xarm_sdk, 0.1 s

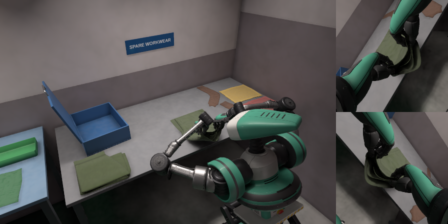R 456 -57 136, 1 -4 -100, 95 32 -1, 0, tips 16 55 122, 21 70 126, 4 67 125, -12 62 122, -27 65 109. L 465 63 137, 2 3 -100, -88 47 -1, 0, tips 17 -56 122, 21 -70 125, 4 -62 125, -12 -60 122, -27 -62 109. Base. Camera -385 707 1003, 75 -36 -55, -46 -89 -4
right.set_servo_cartesian([456.3, -57.2, 136.1, -179.6, 2.4, 108.5])
right.set_gripper_position(0)
right.move_thumb(16.1, 55.5, 121.7)
right.move_index(20.7, 70.0, 125.7)
right.move_middle(3.9, 67.4, 125.2)
right.move_ring(-12.4, 62.4, 121.8)
right.move_little(-27.3, 64.6, 109.4)
left.set_servo_cartesian([465.3, 63.4, 137.5, -179.6, 2.2, -118.0])
left.set_gripper_position(0)
left.move_thumb(16.6, -55.6, 121.6)
left.move_index(21.5, -70.0, 125.1)
left.move_middle(3.7, -61.8, 124.9)
left.move_ring(-12.2, -60.0, 121.7)
left.move_little(-27.2, -62.1, 109.5)
base.move(0.0, 0.0, 0.0)

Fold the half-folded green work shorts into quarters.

right.set_servo_cartesian([449.4, -56.9, 150.7, -179.0, 2.5, 107.9])
right.move_thumb(19.2, 79.5, 107.7)
right.move_index(20.1, 51.4, 120.4)
right.move_middle(4.4, 59.5, 122.5)
right.move_ring(-12.4, 62.6, 121.8)
right.move_little(-27.2, 65.0, 109.4)
left.set_servo_cartesian([457.9, 63.4, 150.8, -180.2, 2.0, -117.7])
left.move_thumb(18.6, -78.4, 108.5)
left.move_index(20.3, -51.9, 120.0)
left.move_middle(4.4, -53.8, 121.1)
left.move_ring(-12.2, -60.4, 121.8)
